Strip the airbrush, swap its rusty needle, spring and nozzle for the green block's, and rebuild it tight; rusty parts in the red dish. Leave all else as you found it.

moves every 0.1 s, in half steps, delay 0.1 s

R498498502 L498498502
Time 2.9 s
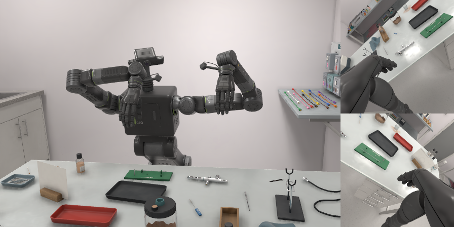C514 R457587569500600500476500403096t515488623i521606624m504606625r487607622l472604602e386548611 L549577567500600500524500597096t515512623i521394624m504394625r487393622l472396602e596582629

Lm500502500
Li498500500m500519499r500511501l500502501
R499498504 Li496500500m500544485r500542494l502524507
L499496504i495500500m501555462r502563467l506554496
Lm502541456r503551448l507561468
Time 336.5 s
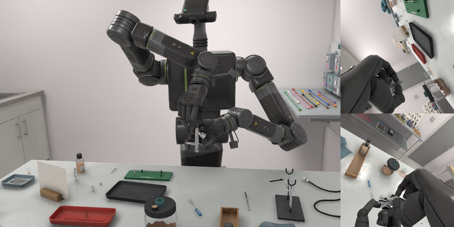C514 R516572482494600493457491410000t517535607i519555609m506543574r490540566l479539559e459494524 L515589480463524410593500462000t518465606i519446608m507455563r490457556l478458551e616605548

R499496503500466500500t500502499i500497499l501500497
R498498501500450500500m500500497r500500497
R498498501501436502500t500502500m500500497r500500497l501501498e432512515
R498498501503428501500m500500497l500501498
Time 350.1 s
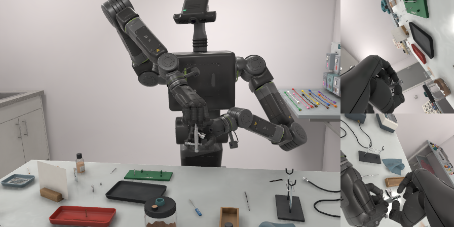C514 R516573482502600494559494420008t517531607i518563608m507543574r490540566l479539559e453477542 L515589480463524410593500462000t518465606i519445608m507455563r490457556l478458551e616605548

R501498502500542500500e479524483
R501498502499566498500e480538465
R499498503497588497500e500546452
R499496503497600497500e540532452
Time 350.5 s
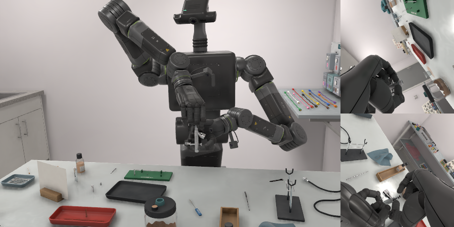C514 R516573482500600493526494404008t517531607i518563608m507543574r490540566l479539559e450481538 L515589481463524410593500462000t518465606i519445608m507455563r490457556l478458551e616605548

R500500504497600499500e564524456
R502498504498586501500e557528457
R502500504501560502500e536534462
R499498503500532500500
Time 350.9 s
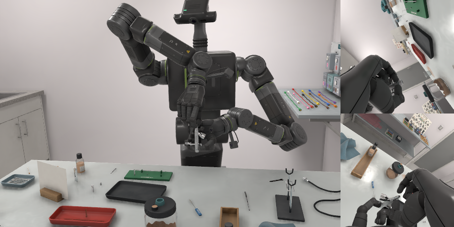C514 R516572482496600493463492408008t517531607i518563608m507543574r490540566l479539559e459487529 L515589480463524410593500462000t518465606i519445608m507455563r490457556l478458551e616605548

hold
hold
hold
R499498503t500501499i500499500e491508495
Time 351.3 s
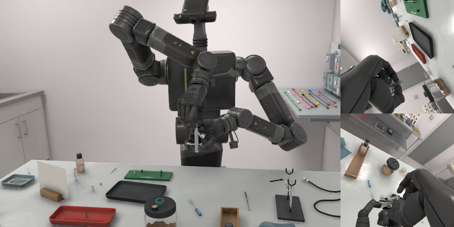C514 R516572482496600493455492411008t517531607i518563608m507543574r490540566l479539559e462490526 L515589480463524410593500462000t518465606i519445608m507455563r490457556l478458551e616605548

R496498502502500499500t500505499i500495500e486514493
Rt500505500e489512494
Ri500495500
R499498503500498500500i500495500
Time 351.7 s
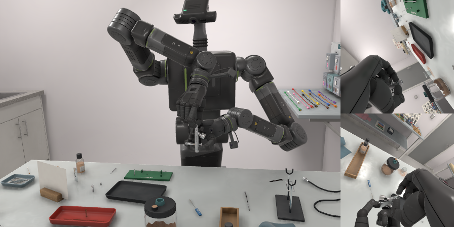C514 R515572482496600494455493411001t517535606i518559608m507543574r490540566l479539559e460492525 L515589480463524410593500462000t518465606i519445608m507455563r490457556l478458551e616605548

R500498504500496500500t500501500i500495500e489512494
R500498504500492500500t500502500i500495500
R499498503500490500500t500498499i500499499
R500498500500480500500t501501498i501498498m500500498r500500499l500500499
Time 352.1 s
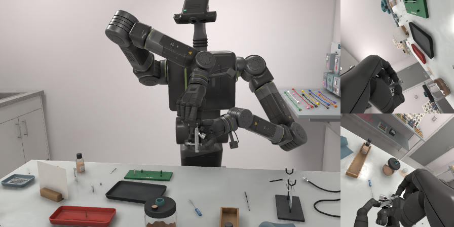C514 R516572482496600494458493409000t517536607i519555609m507543574r490540566l479539559e458493525 L515589480463524410593500462000t518465606i519445608m507455563r490457556l478458551e616605548

R500498500500466500500m500500497r500500497l501500497
R498500501500448500500i500497499m500500497
R498498501500434500500m500500497r500500497e431514517
R498498501500430500500t500502500m500500497r500501497l500501498
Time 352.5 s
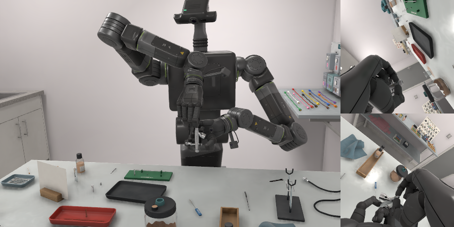C514 R516572482498600493486493401000t518535605i519554607m507543571r490540563l479539557e451495526 L515589480463524410593500462000t518465606i519445608m507455563r490457556l478458551e616605548

R499498503500428500500m500500497
R499498503500428500500e433524521
R501498502501428502500r500501499l500501499
R501500502501428502500
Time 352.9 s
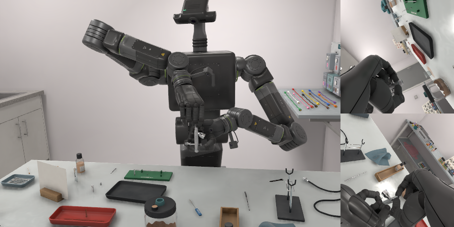C514 R516572482501600493536493407000t518535606i519554608m507543568r490541561l479540555e436499530 L515589480463524410593500462000t518465606i519445608m507455563r490457556l478458551e616605548

R501502502503426501500
R502498499500430500500
R502498499499432498500e470562491
R502498499500430500500
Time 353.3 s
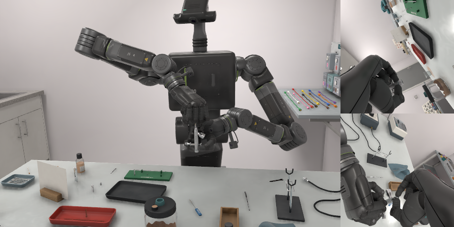C514 R516572482503600495577494437000t518535606i519554608m507543568r490541560l478541554e428505532 L515589480463524410593500462000t518465606i519445608m507455563r490457556l478458551e616605548

R501500502501428502500
R502498504500426500500
R502500504500424500500
R503500503500424500500
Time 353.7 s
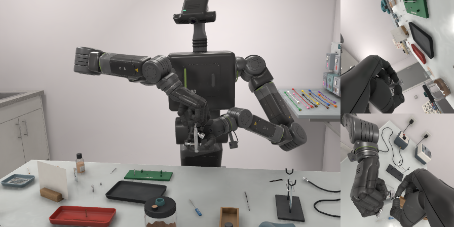C514 R516572482505600498598495482000t518535606i519554608m507543568r490541560l478541554e425520528 L515589480463524410593500462000t518465606i519445608m507455563r490457556l478458551e616605548

R503500503499426503500
R503500503499426503500e552524464
R503500503501426502500
R502498504500428500500
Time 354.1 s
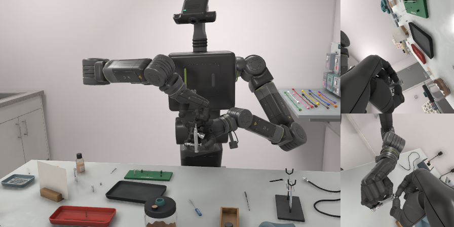C514 R517572482505600501594495534000t518535606i519554608m507543568r490541560l478541554e433529520 L515589480463524410593500462000t518465606i519445608m507455563r490457556l478458551e616605548

R502500504500428500500e570508466
R502500504499426503500
R502500504499426503500e580494473
R500500504501428502500e578492478
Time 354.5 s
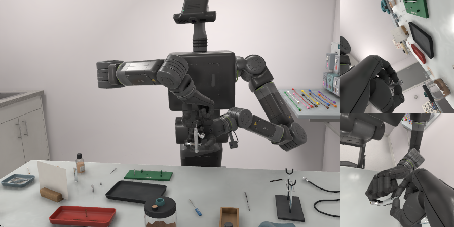C514 R517572482504600503564495577000t518535606i519554608m507543568r490541560l478541554e447531514 L515589480463524410593500462000t518465606i519445608m507455563r490457556l478458551e616605548

R500498504501426502500
R500498504499426503500e579492485
R500500504499428503500e572470494
R500500504499438503500e566446501
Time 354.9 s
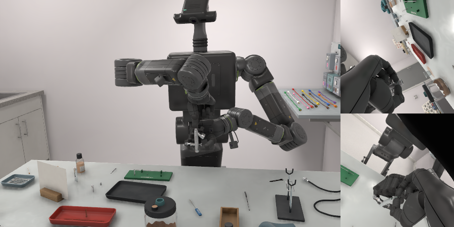C514 R517572483501600505517495598000t518535606i519554608m507543568r490541560l478541554e463530510 L515589480463524410593500462000t518465606i519445608m507455563r490457556l478458551e616605548

R499500503501450502500e555442511
R497498503500470500500e536460506
hold
R498500501
